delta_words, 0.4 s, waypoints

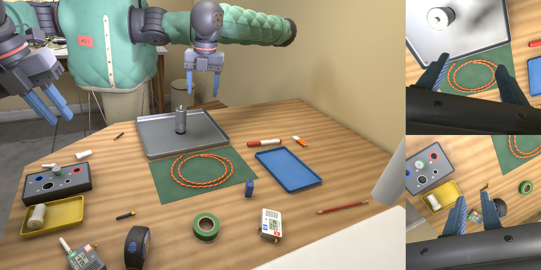R -273 246 401, 31 94 12, 93 -33 18, 22. L 18 290 676, 1 100 0, 99 -1 -16, 70. Camera 486, 4 56 83, 100 -7 0

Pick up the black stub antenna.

R right 82 up 7 near 19 tipaway 2 ccw 6 tipright 11 L left 169 down 11 near 6 cw 6 tipleft 1
